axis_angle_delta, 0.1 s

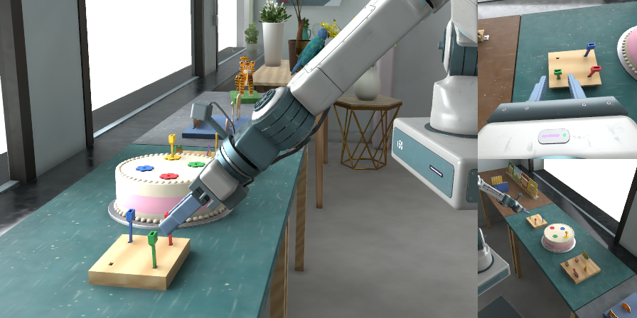R 626 285 102, 69 -16 -70, -23 -97 0, 42. Camera 596 1168 429, -7 -96 -26, -100 7 0

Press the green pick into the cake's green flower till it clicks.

position: 0.0 0.0 0.0; rotation: 0.25 -0.04 0.97 0.1
